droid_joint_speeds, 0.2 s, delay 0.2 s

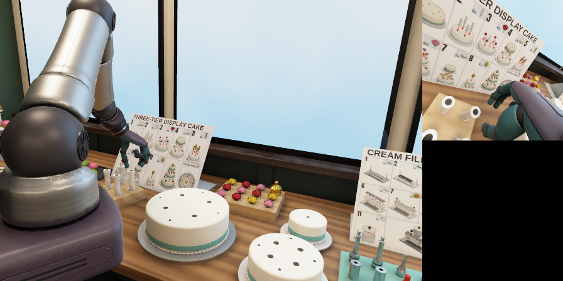R joints -57 54 8 81 -58 44 105, 404 487 947, -6 -1 -100, 100 0 -6, 36, tips 15 21 124, 24 72 125, 6 73 125, -10 40 66, -21 39 60. Torso joints 784. Base. Camera -14 -501 1343, 59 76 -28, 80 -60 4

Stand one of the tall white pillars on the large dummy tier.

[0.00, 0.00, 0.00, 0.00, 0.00, 0.00, 0.00, 0.62, 0.000, 0.000, 0.000, 0.000, 0.000, 0.000, 0.000, 0.000, 0.000, 0.000, 0.000, 0.000, 0.000, 0.000, 0.000, 0.000, 0.000, 0.000, 0.00]
